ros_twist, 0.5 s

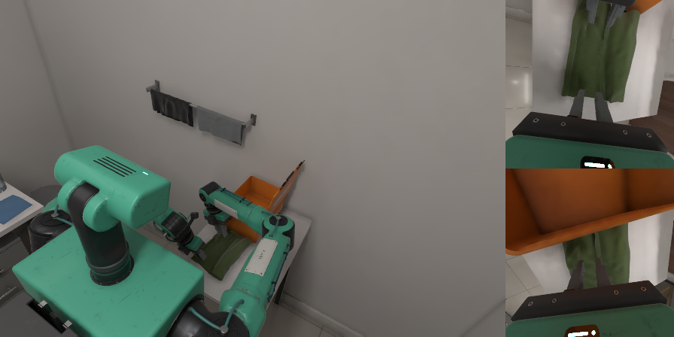R 579 68 53, -2 -32 -95, -7 -94 32, 21. L 437 76 52, 27 -34 -90, -8 -94 33, 21. Base. Camera -138 -368 1063, 72 33 -61, 49 -87 10

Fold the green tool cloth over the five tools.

right_twist: {linear: {x: 0.006, y: 0.033, z: -0.013}, angular: {x: 0.46, y: -0.03, z: -0.04}}
right_gripper: {position: 0.021}
left_twist: {linear: {x: 0.004, y: 0.034, z: -0.012}, angular: {x: 0.46, y: 0.01, z: -0.04}}
left_gripper: {position: 0.021}
cmd_vel: {linear: {x: 0.000, y: 0.000}, angular: {z: 0.000}}
